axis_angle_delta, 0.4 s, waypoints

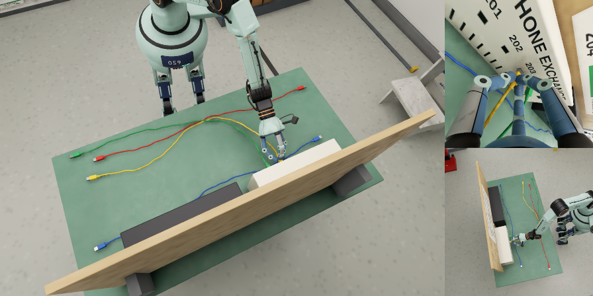R 641 289 87, 88 13 -45, 35 -82 46, 4, tips 0 -14 146, 2 1 144, -12 7 146. Base. Camera 972 -43 1018, -40 13 -91, 22 97 4

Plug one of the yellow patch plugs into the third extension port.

position: 0.4 0.0 0.0; gripper: 0.0; thumb: -0.1 1.6 -0.9; index: -0.8 -0.6 -0.5; middle: 1.7 -1.5 -1.3
